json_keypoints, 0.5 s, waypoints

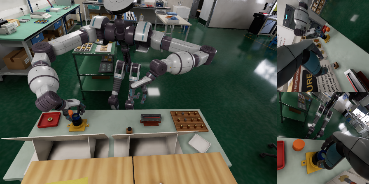R 725 -89 103, -1 2 -100, -96 29 1, 50, tips 22 23 153, 30 93 154, 6 93 154. L 582 285 212, 41 13 -90, -32 95 -1, 23, tips 22 -28 154, 22 -88 155, 9 -54 92. Camera 1249 416 826, -77 -15 -62, -24 97 7
{"right": {"points": [725.9, -91.9, 223.3, 758.6, -99.2, 102.9, 691.5, -79.1, 103.8], "thumb": [21.8, 22.7, 153.4], "index": [30.3, 93.0, 154.5], "middle": [5.6, 93.4, 154.1]}, "left": {"points": [532.3, 269.5, 320.1, 575.0, 305.7, 211.8, 588.7, 265.0, 212.1], "thumb": [21.8, -27.6, 153.5], "index": [22.1, -88.2, 154.6], "middle": [8.7, -53.8, 92.4]}}

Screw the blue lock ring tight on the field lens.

{"right": {"points": [726.9, -88.8, 223.8, 756.9, -84.4, 103.6, 695.3, -92.7, 104.0], "thumb": [21.0, 23.6, 153.4], "index": [30.3, 87.0, 154.5], "middle": [5.6, 85.2, 154.1]}, "left": {"points": [532.0, 269.6, 320.1, 574.6, 305.7, 211.8, 588.4, 264.7, 212.1], "thumb": [22.5, -28.3, 153.5], "index": [21.7, -87.8, 154.5], "middle": [8.7, -53.9, 92.6]}}
